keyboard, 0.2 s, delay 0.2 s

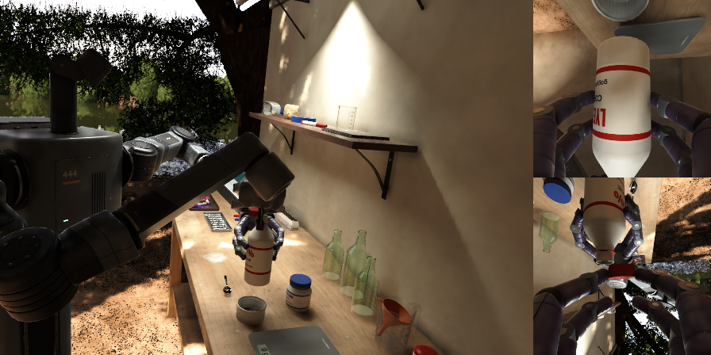R 1 286 971, -9 47 88, -99 0 -10, 32, tips 22 -25 176, 22 26 176, -22 23 176, -22 -23 176. L 27 437 1003, 13 39 -91, 99 0 14, 66, tips 22 42 176, 22 -43 176, -22 -41 176, -22 41 175. Camera 1537, 2 22 98, 99 -11 0

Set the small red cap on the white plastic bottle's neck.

R> x16 index 0 1 -1 middle 0 -1 -1 L> a4 s4 e1 x15
